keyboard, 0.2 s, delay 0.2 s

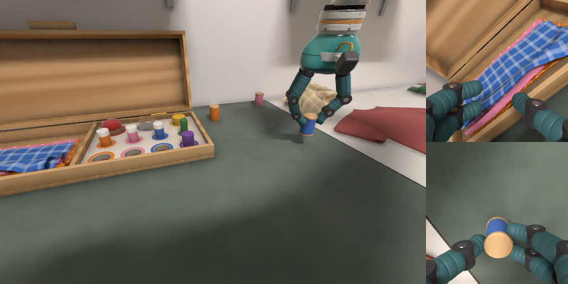R 199 143 351, 2 100 7, -99 1 14, 18, tips 0 -19 145, 12 17 146, -12 16 147. L -379 125 163, -27 47 84, 77 63 -10, 29, tips 0 24 145, 12 -23 147, -12 -23 147. Base. Head -24 30. Camera 209, 0 50 87, 100 0 0

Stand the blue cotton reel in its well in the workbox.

R> a30 r6 s7 e1 x15
